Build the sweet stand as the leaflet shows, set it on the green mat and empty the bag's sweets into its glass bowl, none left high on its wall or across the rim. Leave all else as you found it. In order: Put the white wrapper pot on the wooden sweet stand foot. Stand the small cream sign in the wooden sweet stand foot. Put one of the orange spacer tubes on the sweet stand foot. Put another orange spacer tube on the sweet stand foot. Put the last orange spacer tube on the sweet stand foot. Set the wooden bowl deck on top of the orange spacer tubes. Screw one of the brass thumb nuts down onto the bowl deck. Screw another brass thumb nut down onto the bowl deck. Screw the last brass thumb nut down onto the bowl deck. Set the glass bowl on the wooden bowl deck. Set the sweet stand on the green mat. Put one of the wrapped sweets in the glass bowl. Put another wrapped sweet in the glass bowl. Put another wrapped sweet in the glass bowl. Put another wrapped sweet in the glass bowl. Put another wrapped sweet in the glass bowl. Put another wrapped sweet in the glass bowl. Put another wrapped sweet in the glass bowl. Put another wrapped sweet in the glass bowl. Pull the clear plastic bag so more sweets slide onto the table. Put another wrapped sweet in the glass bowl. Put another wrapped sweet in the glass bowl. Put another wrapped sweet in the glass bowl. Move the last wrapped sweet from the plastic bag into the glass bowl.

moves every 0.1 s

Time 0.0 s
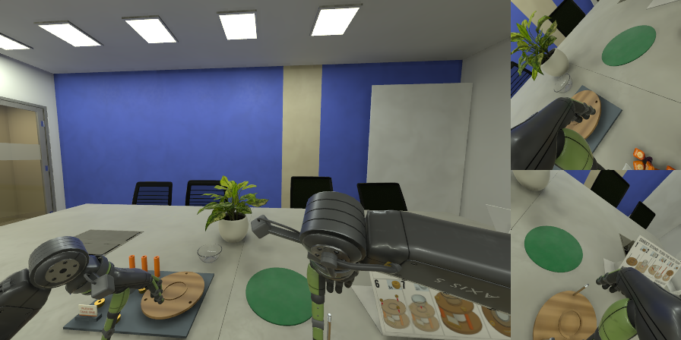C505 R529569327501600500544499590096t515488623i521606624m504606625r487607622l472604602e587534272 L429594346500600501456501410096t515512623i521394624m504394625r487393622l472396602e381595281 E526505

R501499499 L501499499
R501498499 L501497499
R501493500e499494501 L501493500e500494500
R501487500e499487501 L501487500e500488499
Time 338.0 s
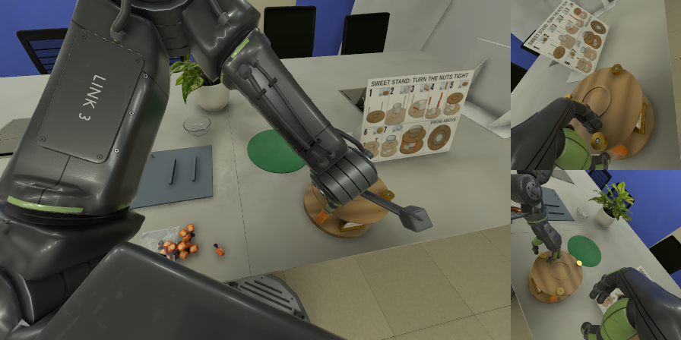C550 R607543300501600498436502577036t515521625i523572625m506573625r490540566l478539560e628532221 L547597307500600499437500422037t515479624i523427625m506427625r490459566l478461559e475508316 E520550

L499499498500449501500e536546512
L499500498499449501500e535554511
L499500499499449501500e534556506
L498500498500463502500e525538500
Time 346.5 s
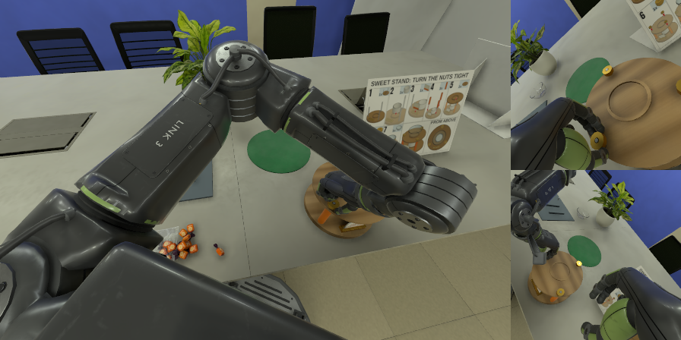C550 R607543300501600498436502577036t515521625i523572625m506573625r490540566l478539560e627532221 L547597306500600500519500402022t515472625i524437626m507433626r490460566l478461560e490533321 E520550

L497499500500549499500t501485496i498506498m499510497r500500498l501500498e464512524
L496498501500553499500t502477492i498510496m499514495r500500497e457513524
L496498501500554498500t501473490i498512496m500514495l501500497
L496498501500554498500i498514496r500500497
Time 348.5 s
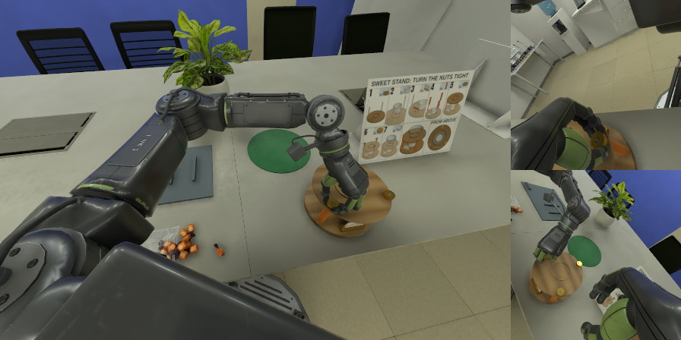C550 R608543300501600498436502577036t515521625i523572625m506573625r490540566l478539560e628532221 L546597306500600500435500576018t516470624i524438625m506437625r490457556l478459551e460557335 E520550

L501497500500521499500e517499497
L501497500500521500500
L501497500500522500500t497474490e522498495
L501498500500521499500
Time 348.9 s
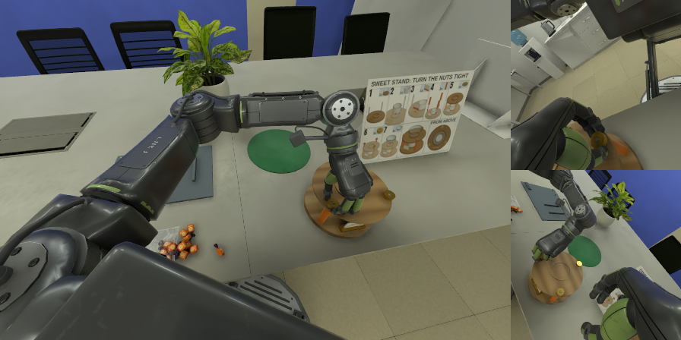C550 R607543300501600498436502577036t515521625i523572625m506573625r490540566l478539560e628532221 L546598306500600500462500592018t516470624i524438625m506437625r490457556l478459551e467557334 E520550

L501498500500521499500
L501498500500522500500
L501497500500520500500
L501497500500514500500
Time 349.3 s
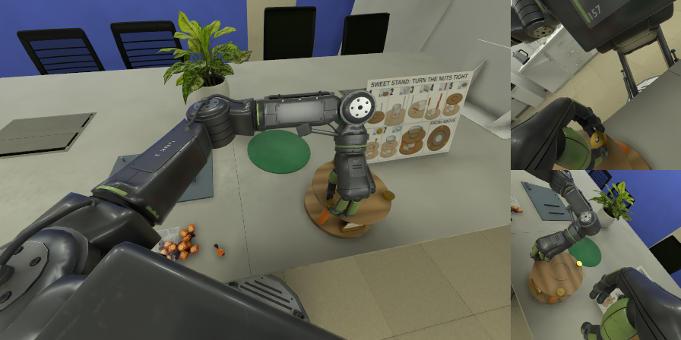C550 R607543300501600498436502577036t515521625i523572625m506573625r490540566l478539560e628532221 L547598306500600500492500600018t516469624i524437625m506437625r490457556l478459551e475558331 E520550

L501497500499509500500e511496496
L500497500499508500500
L500498499500508500500t496475490i497514495
R499499499 L499499499500499500500
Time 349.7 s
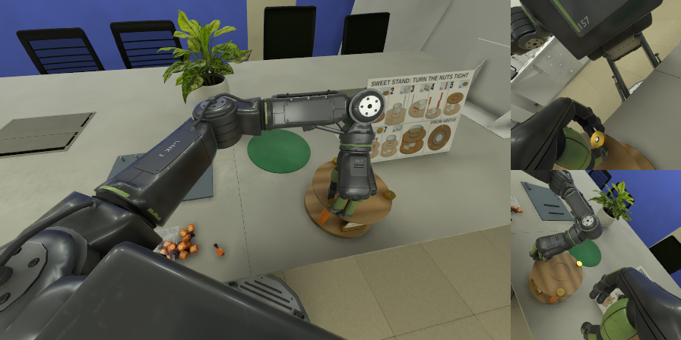C550 R607543300501600498436502577036t515521625i523572625m506573625r490540566l478539560e627532221 L547598306500600499505501600018t516469624i524437625m506437625r490457556l478459551e479557330 E520550

hold
hold
hold
hold
L500498500500509500500
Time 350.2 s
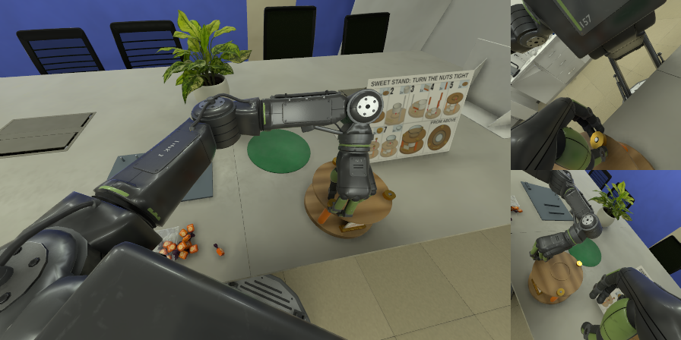C550 R607543300501600498436502577036t515521625i523572625m506573625r490540566l478539560e627532221 L546598306500600499501501600018t515469624i524437625m506436626r490457556l478459551e478557330 E520550

L500498500501517500500
Re500500500 L500498500501520499500e519488492
L500497500500519499500e516485492
L500497499500514500500
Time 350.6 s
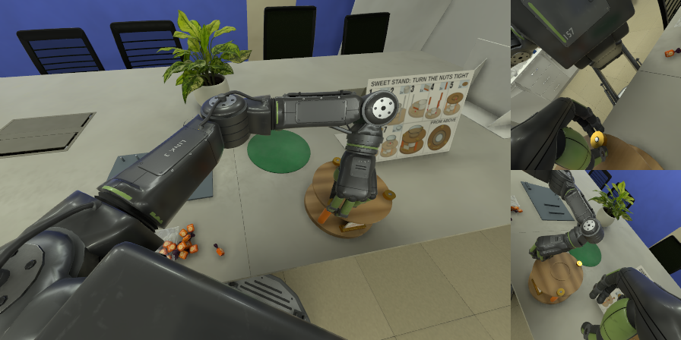C550 R607543300501600498436502577036t515521625i523572625m506573625r490540566l478539560e627532221 L547598307500600500526500597018t515469624i524437625m506436626r490457556l478459551e484554328 E520550

L499499499500498500500
hold
hold
hold
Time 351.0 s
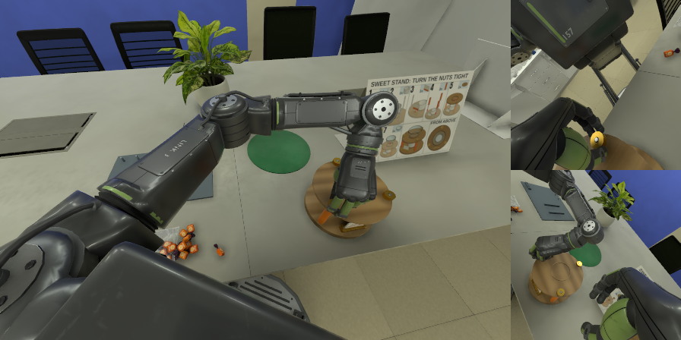C550 R607543300501600498436502577036t515521625i523572625m506573625r490540566l478539560e627532221 L547598307500600500524500597018t514469624i524437625m506436626r490457556l478459551e484554328 E520550

hold
L499498500500507500500e507495496
L500498500500514500500e514489492
L500498499501517500500t496475490
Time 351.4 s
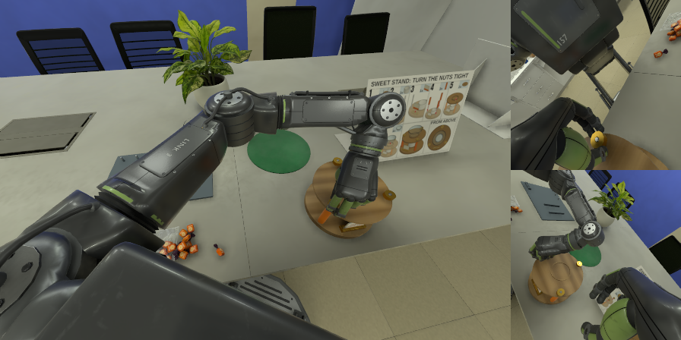C550 R607543300501600498436502577036t515521625i523572625m506573625r490540566l478539560e627531221 L547597307500600500536500593018t515469624i524437625m505437625r490457556l478459551e486551326 E520550

L500497499501517499500
L500497499500517499500
L499497499500517500500
L499499499500498500500
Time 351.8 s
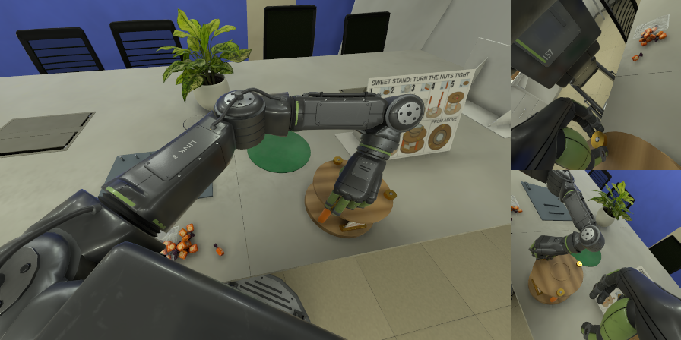C550 R607542300501600498436502577036t515521625i523572625m506573625r490540566l478539560e627531221 L547597307500600500555500584018t515470624i524436625m505437625r490457556l478459551e491551323 E520550

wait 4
Lt497480493i498512496m500510496
Lt498492498i499505499m500504499
Lt500501500i500499500m500499500
Lt500503500i500497500m500497500
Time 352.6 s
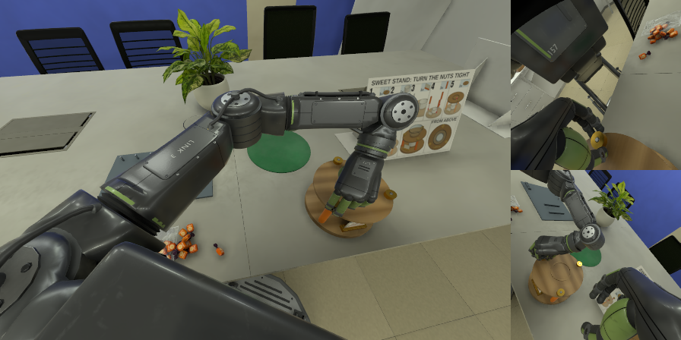C550 R607542300501600498436502577036t515521625i523572625m506573625r490540566l478539560e627531221 L547597307500600500548500588020t515471624i524436626m505436626r490457556l478459551e490551324 E520550

Lt499504500i500495500m500495500
L498499500t499508500i500491500m500491500r500501504l500501503
Lt500507500i500493500m501493500
Lt501504500i500497500r500503505l501502506
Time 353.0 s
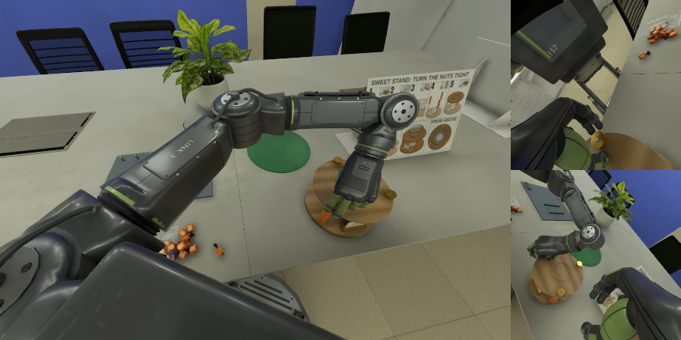C550 R607542300501600498436502577036t515521625i523572625m506573625r490540566l478539560e627531221 L547597307500600500548500588035t514478624i524428626m505428626r490458559l478459553e489551324 E520550

Lm501500500r500501505
Lr500501505l500500503
L499499499500498500500r500499503l500500502
L499498500500484500500r500500502l500500502e490497506
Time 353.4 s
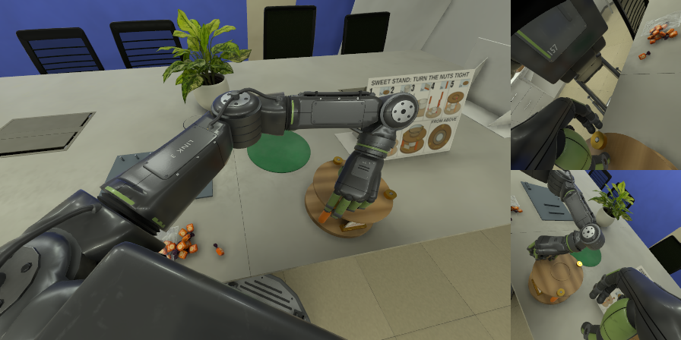C550 R607542300501600498436502577036t515521625i523572625m506573625r490540566l478539560e627531221 L547597307500600500547500588036t515479624i524428626m506428626r490460565l478460558e489551324 E520550

L498497500500468500500
L497496500500460500500r500500501
L498496500500460500500e466499515
L499498499499473500500e477497509
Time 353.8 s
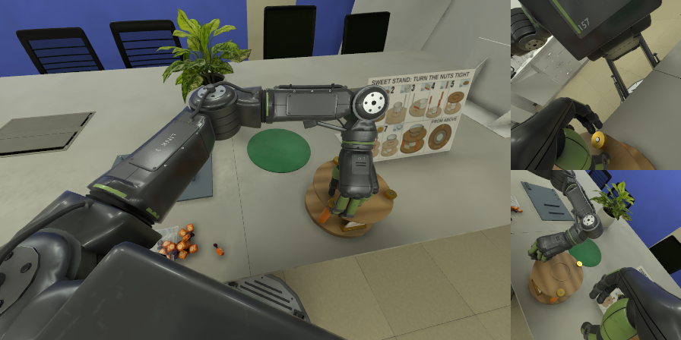C550 R607542300501600498436502577036t515521625i523572625m506573625r490540566l478539560e627531221 L547596307500600501504499600036t515479624i524428626m506428626r490460566l478461559e476551331 E520550

L499498499499489500500
hold
L499499499
Lt500495500i500506500m500506500
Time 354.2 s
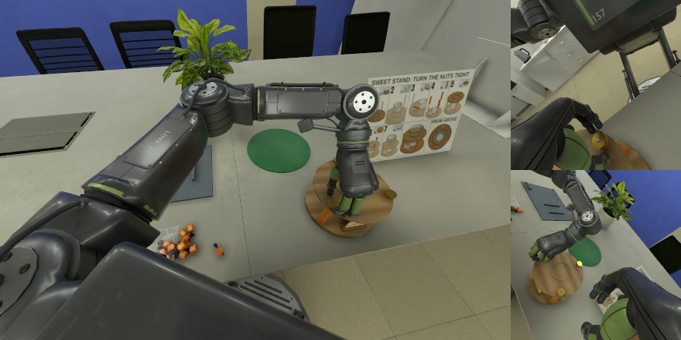C550 R607542300501600498436502577036t515521625i523572625m506573625r490540566l478539560e627531221 L547596307500600500487500599036t515479624i524428626m506428626r490460566l478461559e474550332 E520550

L499499500
L501499500t500495500i500506500m500506500
Lt500496500i500506499m500506499
Lt500496500i500502499m500506499
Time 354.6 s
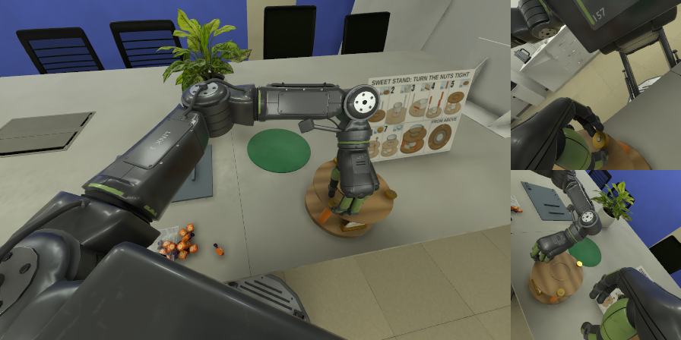C550 R607542300501600498436502577036t515521625i523572625m506573625r490540566l478539560e627531221 L547596307500600500487500599024t515473624i524434626m506434626r490460566l478461559e475550331 E520550

L499499500501506499500t500496500i500501500m500501500
L499499500501512499500t500498500
L499499500500515500500t501489497i499507498m500507497r500500499l501500499
L499499499500514500500t502476491i498515495m499514494r500500497l501500497
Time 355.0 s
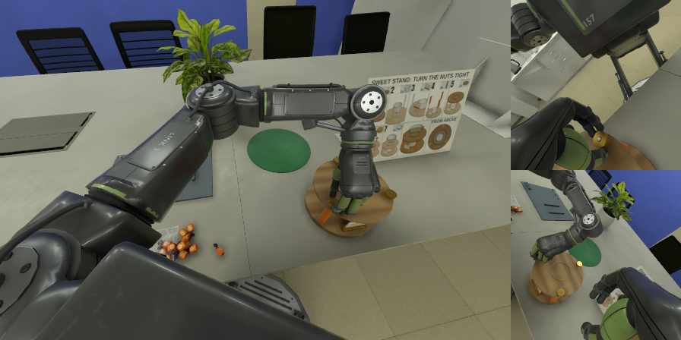C550 R607542300501600498436502577036t515521625i523572625m506573625r490540566l478539560e627531221 L547596307500600500501500600021t516470624i524434626m506435626r490460566l479461559e478551330 E520550

L499499499500509500500t503465484i497521492m499520490
L498499500500504500500m499518491r500500497
R498498499 Lt502466484i497521492r500500497l500500498
Ll500500498
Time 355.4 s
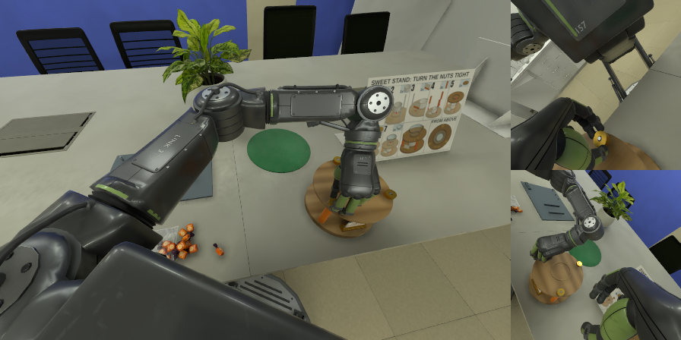C550 R607542300501600498436502577036t515521625i523572625m506573625r490540566l478539560e627531221 L547596307500600500510500600018t516469624i524435625m506437625r490460562l479461556e480551329 E520550

L498499499500501500500r500500497l500499498
L498499499500507500500r500500497l501499498
L498499499500514500500
L498499499501517500500r500499497l500499498
